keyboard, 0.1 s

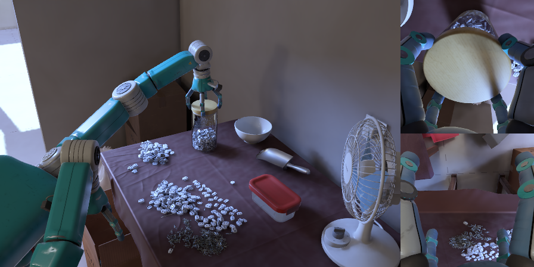R -253 688 710, 0 100 0, 31 0 95, 126, tips 0 -73 123, 72 0 123, 0 72 123, -72 0 123. L 18 671 1341, 7 100 6, -8 6 -99, 93, tips 0 53 124, 54 0 123, 0 -53 123, -52 0 123. Camera 849, 0 51 86, 100 -1 0

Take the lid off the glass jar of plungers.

L> r5 x15
